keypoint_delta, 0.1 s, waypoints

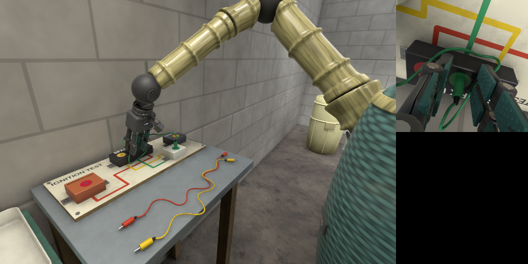R -220 311 654, -29 93 23, -61 0 -79, 34. Camera 1221, 1 36 93, 100 -2 0

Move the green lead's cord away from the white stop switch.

R509469501505502502499502494
